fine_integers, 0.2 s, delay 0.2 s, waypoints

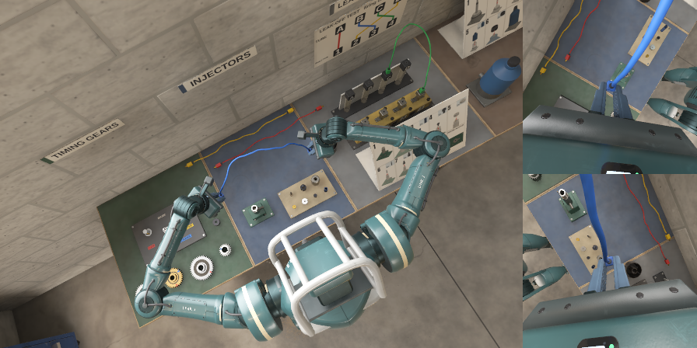R 441 -182 331, 20 30 -93, 95 -27 12, 14. L 445 191 328, 19 -38 -90, -94 -33 -6, 14. Base. Camera 52 28 1535, 31 -1 -95, -45 -88 -14
44132,-18214,33084,-23575,-18152,-5312,1369,44539,19131,32764,23347,-16862,5693,1357,0,0,0

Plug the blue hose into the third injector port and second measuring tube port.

42386,-17181,35543,-23029,-16229,-6534,0,42887,18262,35104,22745,-15023,6896,0,11,23,0
